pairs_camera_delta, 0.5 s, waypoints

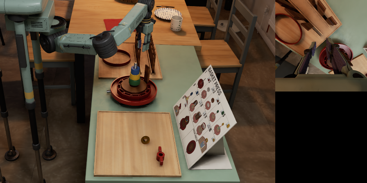R 27 -247 2034, -7 81 59, 75 43 -51, 31. Base. Camera 1187, 7 -80 -59

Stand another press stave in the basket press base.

position x=-11 y=-22 z=+60 rotation rx=+3.0 ry=-33.2 rz=-24.1 | base forward=+0 left=+0 turn_left=+0.0
